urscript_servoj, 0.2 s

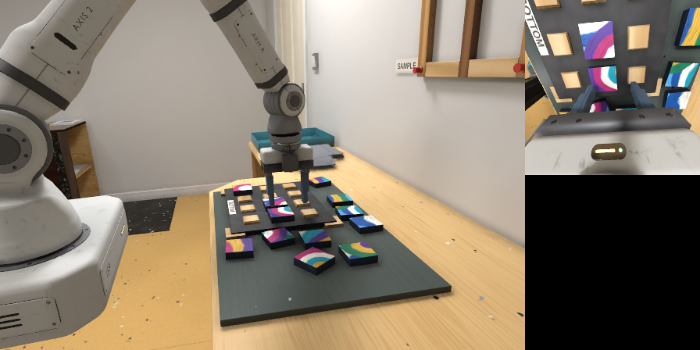R joints -19 35 113 0 32 112, 526 157 873, 1 0 -100, 100 -7 1, 66. Torso joints 509. Base. Camera 311 -566 1156, 21 94 -28, 97 -23 -6
servoj([-0.3247, 0.6051, 1.9639, 0.0024, 0.5668, 1.9632])
rq_move(101)
set_torso([0.509])
set_base([0.000, 0.000, 0.0000])

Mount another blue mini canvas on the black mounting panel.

servoj([-0.2478, 0.6501, 1.8228, 0.0027, 0.6634, 1.8775])
set_base([0.000, 0.000, 0.0003])
